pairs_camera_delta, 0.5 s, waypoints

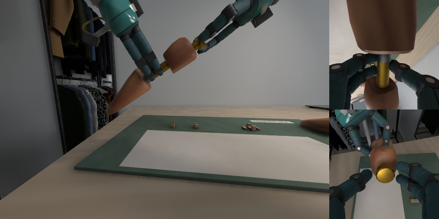R 87 -157 280, -81 55 21, 13 -18 98, 36, tips 0 -27 145, 12 26 146, -12 26 147. L -27 -95 299, 47 67 57, -20 -55 81, 13, tips 0 14 145, 12 -16 145, -12 -16 145. Base. Head 0 10. Camera 145, 0 -98 -18

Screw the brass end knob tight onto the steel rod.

R: position x=-1 y=-1 z=-2 rotation rx=-0.1 ry=+0.5 rz=+0.1 grip=-17 thumb thumb_x=+0 thumb_y=+9 thumb_z=+0 index index_x=+0 index_y=-9 index_z=+0 middle middle_x=+0 middle_y=-10 middle_z=+0 | L: position x=+0 y=-1 z=-1 rotation rx=+0.0 ry=+0.0 rz=-0.1 grip=-13 thumb thumb_x=+0 thumb_y=-32 thumb_z=-19 index index_x=+0 index_y=+24 index_z=-10 middle middle_x=+0 middle_y=+30 middle_z=-17 | base forward=+0 left=+0 turn_left=+0.0 | head pan=-0.1 tilt=+0.0
